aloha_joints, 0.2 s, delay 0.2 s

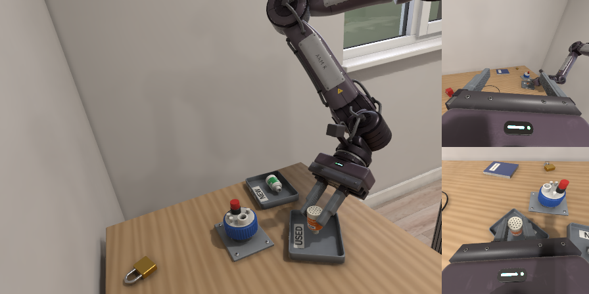R joints 58 83 -127 121 50 -56 -98, 402 -426 63, 71 -43 -56, -52 -86 0, 29. L joints 32 59 -26 119 -36 27 -108, 482 58 393, 22 -97 -7, -97 -23 8, 110. Torso joints 811. Camera 859 -361 437, -80 -43 -42, -41 90 -15
[0.551, 1.033, -0.445, 2.072, -0.625, 0.471, -1.881, 1.00, 1.019, 1.454, -2.218, 2.112, 0.880, -0.983, -1.717, 0.26, 0.811]

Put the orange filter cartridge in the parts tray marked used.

[0.550, 1.032, -0.446, 2.072, -0.624, 0.471, -1.884, 1.00, 0.889, 1.408, -2.122, 2.061, 0.934, -0.972, -1.731, 0.00, 0.812]
